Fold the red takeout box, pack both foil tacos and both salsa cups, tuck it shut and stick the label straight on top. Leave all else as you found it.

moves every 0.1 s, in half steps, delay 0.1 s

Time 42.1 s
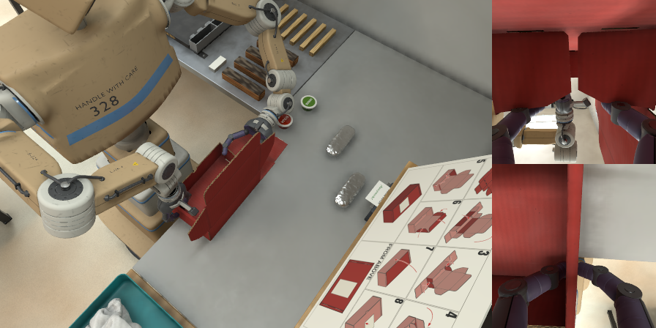C562 R448756349501600505439504421004t500488644i500509644e414660313 L489748388441511420580500440064t500540646i500459646e509704489

R500494500510500492500t500514494i500478489
R500496502509500494500t500515493i500477488e483498479
R500496502507500494500i500476487
R500496502505500497500t500516492
R500496502503500497500t500517491i500475486
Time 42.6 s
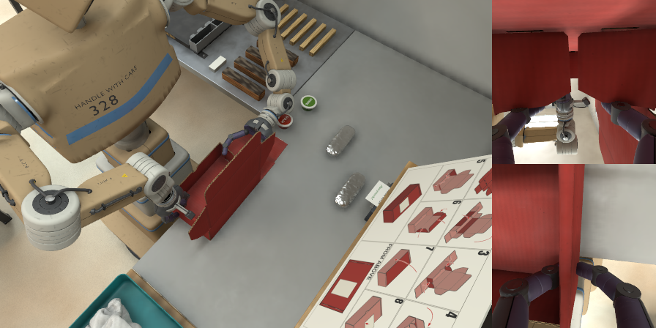C562 R448756349506599511440512421003t500488645i500508644e410660309 L490748388441511420580500440064t500540646i500459646e509703489

Rt500518491i500474485
Rt500519490i500473484
Ri500472483
R500498502498500500500t500520489i500471483
R501502504490500508500t500519490i500473485
R503506503479500517500t500518490i500474485
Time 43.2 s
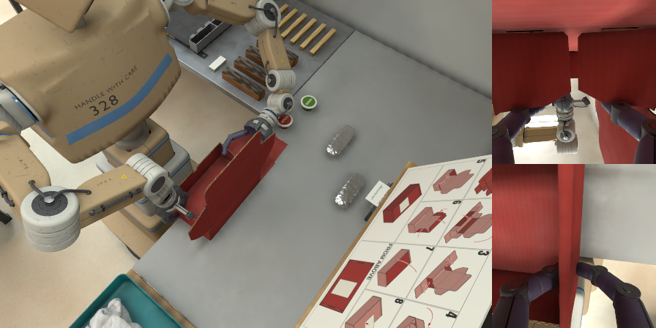C562 R448757349504600508440509421003t500488645i500508644e412660311 L489748388441512420580500440064t500540646i500459646e509703489

R503508505474500520500t500517491i500475486
R503512505475500518500i500475486
R501514506479500515500t500515492
R501518504482500512500t500514494i500475487
R500520502486500509500
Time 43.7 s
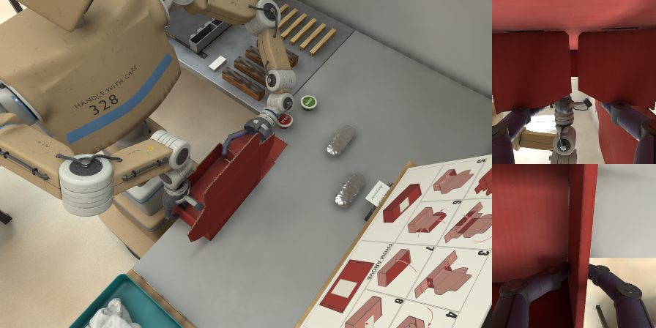C562 R449758350488599488440483422002t500491642i500511645e425660328 L489748388441511420580500440064t500540646i500459646e509703489

R498520500490500508500t500510496i500479491
Rt500502499i500492497
Rt500497501i500499500
Rt500495501i500501499
Rt500494501i500503499
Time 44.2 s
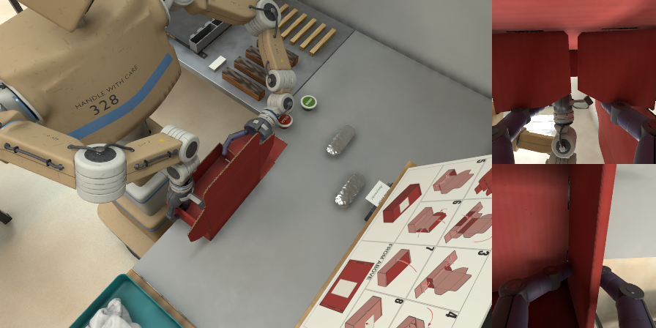C562 R449761350484597484441478422007t500489643i500513645e427662332 L490748388441511420580500440064t500539646i500459646e509703489

Rt500488502i500510500
R498500500t500486502i500511501
Rt500487503i500508502
R498496498t500486502i500508501
R495482497507500494500t500488501i500506501
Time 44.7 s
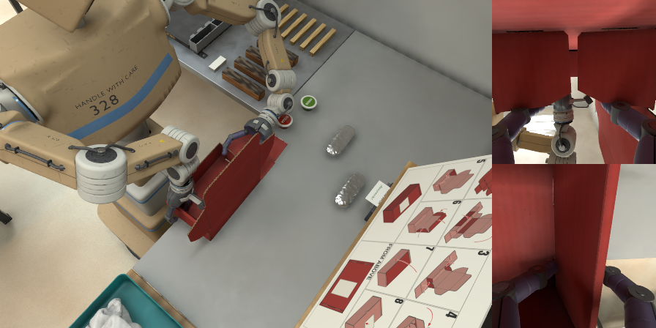C562 R449761350484597484441478422038t500469646i500524646e427662332 L490748388441511420580500440064t500540646i500459646e509703489

R495464497513500487500t500489500i500508500
R497444495518500482500t500491499i500507500
R500430492518504478500t500491499i500509500
R504428489521530473500t500494499i500507500
R507438486525562474500t500502500
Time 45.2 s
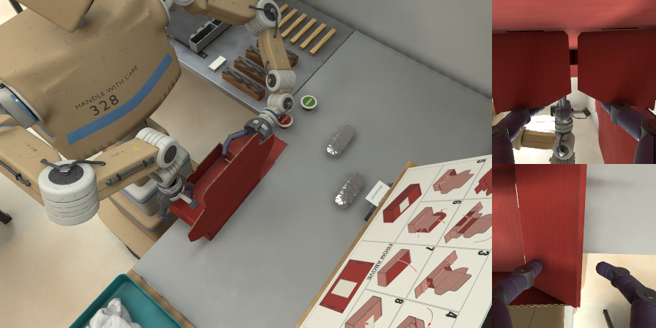C562 R449746348503600499432501427066t500453646i500536647e414652315 L490748388441511420580500440064t500539646i500459646e509703489

R513460485525588484500t500507500
R515478486524602497500t500508501e466510469
R518492488524610505500e479516478
R516498490525612509500t500502500e486524485
R514506491528612514500e489532486
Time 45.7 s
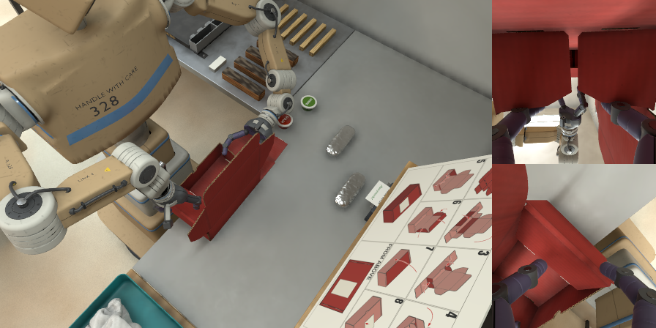C562 R454741345514598512402512515060t500461646i500538647e405655305 L490748388441511420580500440064t500539646i500459646e509704489

R511512493526602517500e491530488
R505522497517564511500e497530495 Le501502496
R500528500505522503500
R498522498
R496518499
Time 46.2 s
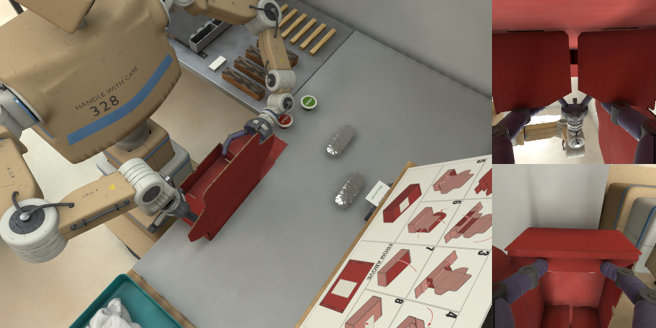C562 R456745345514597518421500561060t500462645i500538646e404662303 L489748388441511420580500440064t500540646i500459646e510703489

hold
R493514495
Rt500499501
hold
R492510493501496504500
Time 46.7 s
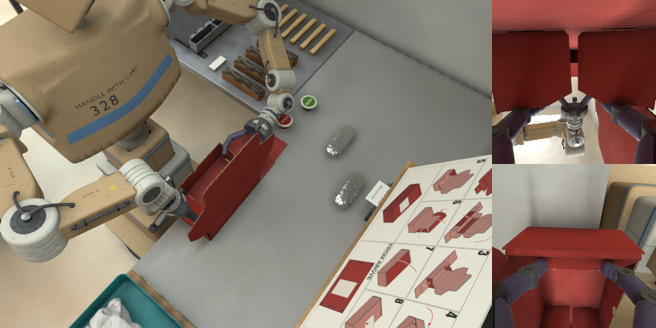C562 R457745345515597518421501561060t500462646i500538646e404662303 L490748388441511420580500440064t500540646i500459646e510703489

R488506492508482517500t500499501
R486500491512464526500t500503501i500496501
R481500488506442519500t500506500i500493500
R478506484496426499500t500512498i500486497
R477516491484430467500t500518496i500480495
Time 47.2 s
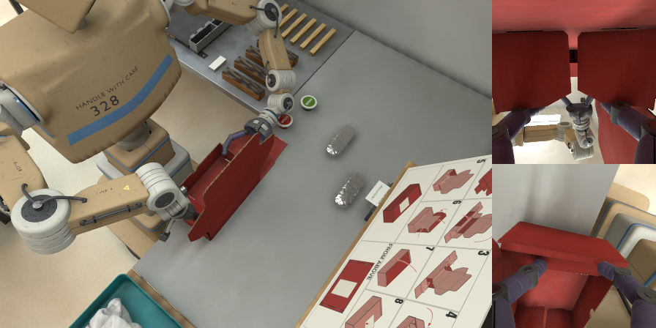C562 R454745343498597524404492526051t500463646i500531646e408659307 L490748388441511420580500440064t500539646i500459646e510703489

R480522502483440440500t500514498i500486497
R481518516491440449500t500513498i500490498
R485512526492432471500t500496502i500511503
R490508529487424489500t500492503i500514504e517492513
R492506526483422498500t500495503i500511504e537478527
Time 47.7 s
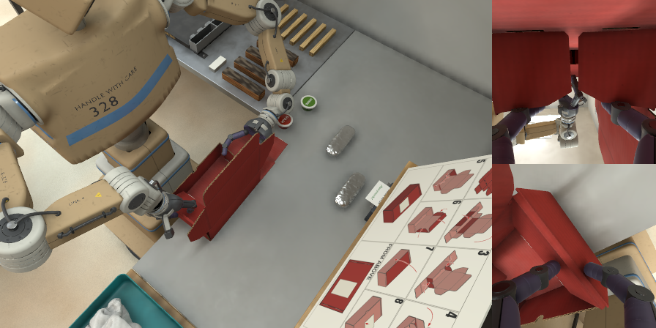C562 R451749347520596520410526464038t500471646i500526646e400660301 L489748388441512420580500440064t500540646i500459646e510703489

R491506523482420500500t500501500i500502501
R490508521482426502500t500503499i500498500
R494510511483454508500
R497514505482482512500i500499500
R498516500482498512500t500504499i500494498
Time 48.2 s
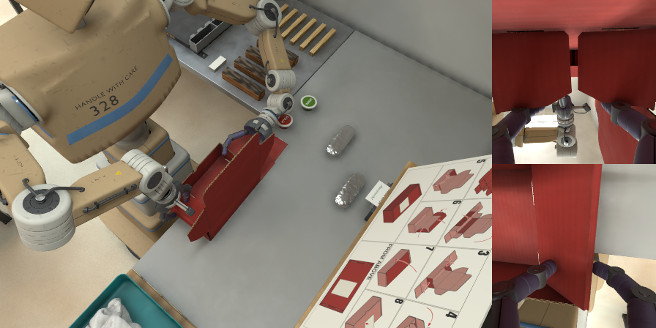C562 R450752351506599511440512421039t500472646i500528647e411656311 L489748388441511420580500440064t500540646i500459646e510703489

R498516498484502512500t500506499i500492498
R495518497488502509500
R493518495491500506500
R493516495491500506500t500504499i500495499
R495514495491500506500t500504500
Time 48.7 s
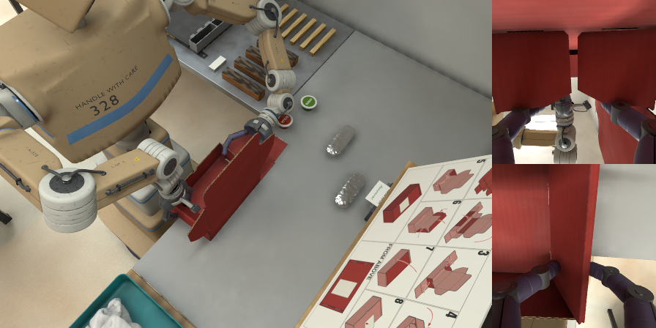C562 R449756350498600501440499420026t500477645i500520645e418658318 L490748388441511420580500440064t500540646i500459646e510703489

R495508495t500504500
R495502495t500504500i500497500
R495500495t500505499i500496499
Rt500506499i500495499
Rt500507498i500494498
